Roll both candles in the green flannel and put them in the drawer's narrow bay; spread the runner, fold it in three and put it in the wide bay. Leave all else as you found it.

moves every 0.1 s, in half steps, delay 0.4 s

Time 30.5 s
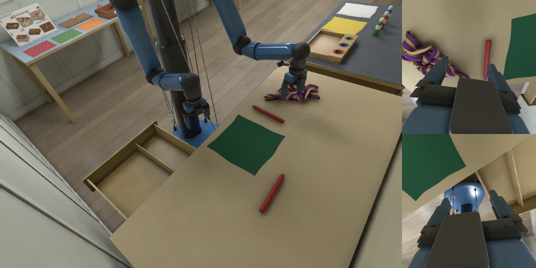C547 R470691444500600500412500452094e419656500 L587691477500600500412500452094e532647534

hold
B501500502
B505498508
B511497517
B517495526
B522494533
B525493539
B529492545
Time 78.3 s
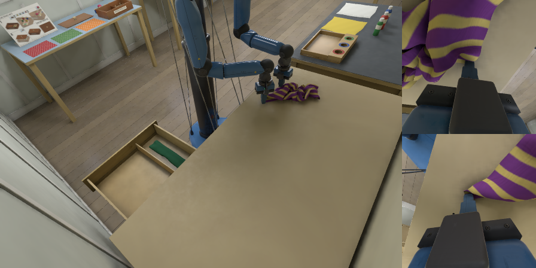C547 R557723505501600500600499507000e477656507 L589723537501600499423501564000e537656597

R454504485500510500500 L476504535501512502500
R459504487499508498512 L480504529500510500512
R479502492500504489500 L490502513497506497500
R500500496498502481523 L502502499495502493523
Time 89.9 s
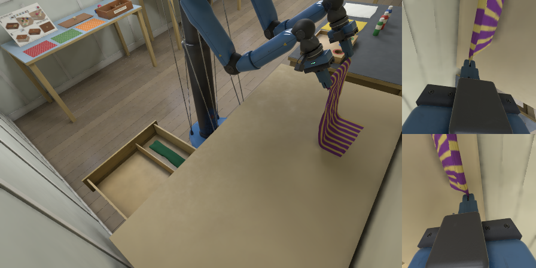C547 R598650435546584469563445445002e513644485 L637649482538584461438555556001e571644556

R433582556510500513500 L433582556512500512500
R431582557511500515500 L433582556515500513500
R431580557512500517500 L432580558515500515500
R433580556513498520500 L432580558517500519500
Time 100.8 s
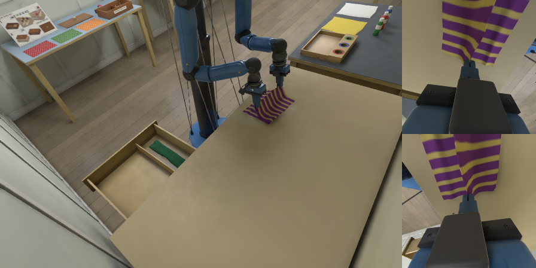C547 R545709482510599492574487434002e464663510 L583709519510599491426513566002e541663593

hold
hold
R500502500 L500502500
R497512503503500501500 L498512501501500502500
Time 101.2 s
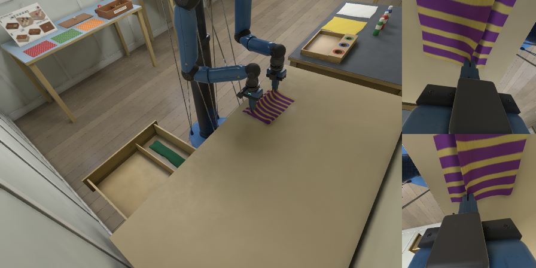C547 R541715485504600497575495433002e463663510 L579715522503600496425505566002e540663595

R494524507504500505500 L495524504504500505500
R493528505504500505500 L495526504504500505500
R493524505504500505516 L495524504504500505516
R491514508508500509500 L492514506508500509500
R490502511512500512532 L489502509510500513532
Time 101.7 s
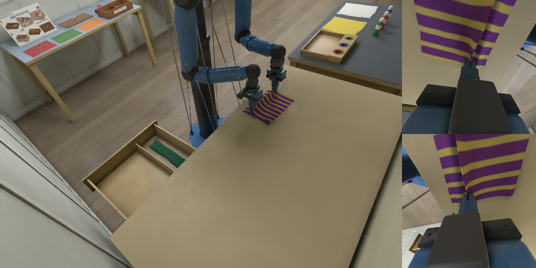C547 R541718486502600499575497433002e463663510 L578718523502600498425503566002e540663595

R487496510508500509500 L488498512508500509500
R487496510504500505524 L488498512504500505529
R488502512500500500500 L487500510
R491504510 L491504508499500498500
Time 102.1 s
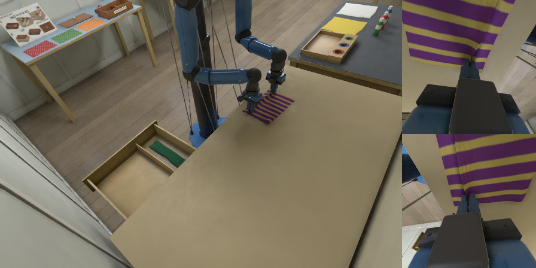C547 R539721488496600504574506433022e465663510 L577721524495600503425494566017e541663592

R493508505499500498500 L493508505
R498510501 L498510501499500498500
R500508500 L500508500
hold
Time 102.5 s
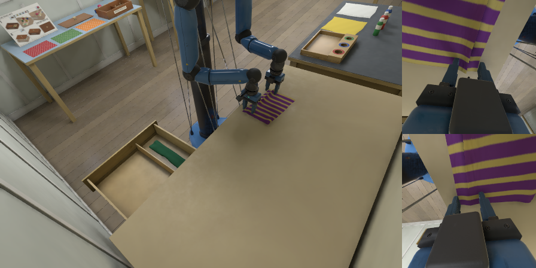C547 R536721490494600506574508434046e463663510 L574721526494600505425492566046e540663594

hold
R503500497492500492496 L505500498493500494500
R507498495487500486500 L508498494487500486500
R503504497491500489500 L505502496491500489500
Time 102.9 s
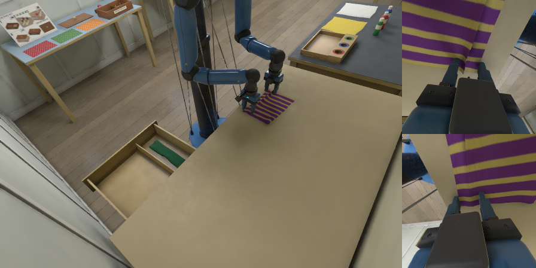C547 R536722490495600505574507434046e463663510 L574722526495600504425493566046e540663595

R499510498 L501508497497500497490
R504508498499500498493 L503508497
R507506495500500500490 L507506495499500498490
R508506492500500500490 L509506492
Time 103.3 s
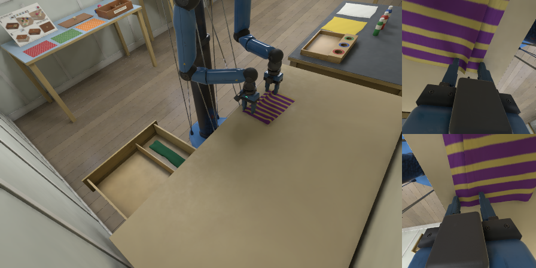C547 R537723489502600499575498433042e459662511 L575723526502600498425502566046e538663598

R508506492499500498490 L509506492497500499490
R506506493497500499493 L510506493497500499490
R506506493497500499490 L510506493499500498490
R508506492499500498500 L509506492498500496490
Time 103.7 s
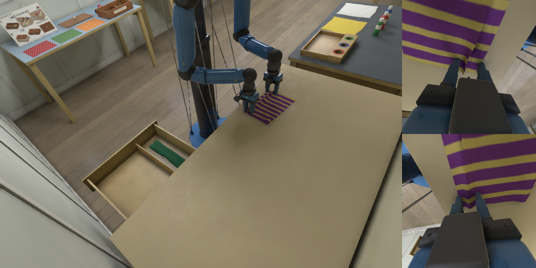C547 R538723489503600498574497433025e459662511 L576723525502600498425503566037e539663597

R508506492499500498494 L508506492497500497500
R506506493499500498494 L507506495497500499490
R505506496 L507506495499500498490
R505506496 L507506495499500498490
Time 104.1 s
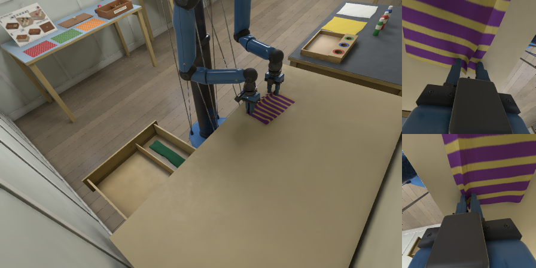C547 R539723488504600497574495433012e460662511 L577723524503600497425504566030e539663596

R505506496
L504506498500500500491
R503504497 L504504498500500500491
L502504499500500500491
